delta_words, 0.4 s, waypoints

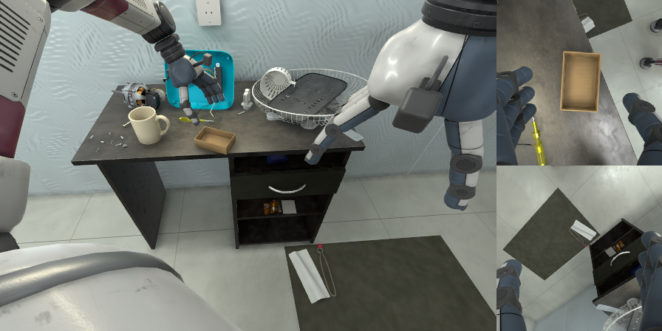R 153 197 190, 0 100 0, -83 0 56, 126, tips 0 -75 145, 23 74 147, 0 74 147, -23 74 147. L -124 382 605, 41 90 -14, -37 2 -93, 99, tips 0 59 145, 23 -58 147, 0 -58 147, -23 -57 147. Camera 1259, 0 72 70, 100 0 0

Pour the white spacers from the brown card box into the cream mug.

done
